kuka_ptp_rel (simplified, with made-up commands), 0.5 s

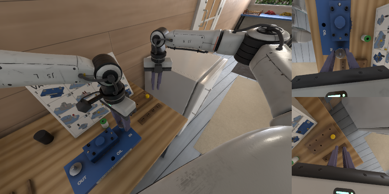R joints 99 44 -102 81 -83 85 60, 537 -279 918, 0 0 -100, -40 -92 0, 17. L joints 108 4 -108 95 -73 73 24, 387 -43 915, 0 0 -100, 88 47 0, 39. Torso joints 342. Base. Camera 143 -34 1312, 63 -29 -72, -42 -91 0

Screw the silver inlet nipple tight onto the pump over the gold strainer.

R: PTP_REL {A1 -0.11, A2 -0.01, A3 -0.03, A4 -0.06, A5 -0.04, A6 -0.11, A7 -0.04}
L: PTP_REL {A1 -4.10, A2 0.93, A3 4.00, A4 -0.53, A5 -3.79, A6 4.10, A7 -58.68}
L: GRIP(29.3)
SET_torso({t1 0.9})
